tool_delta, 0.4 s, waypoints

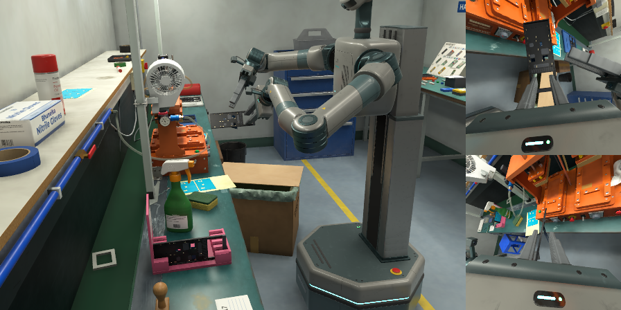R -13 388 1778, -43 67 -61, -10 64 76, 30. L 50 442 1723, -40 61 68, -8 -77 64, 32. Base. Camera 632, -1 33 94, 100 3 0

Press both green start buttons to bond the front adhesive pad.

R500501500500500500500 L501501500500500500509 B500500500
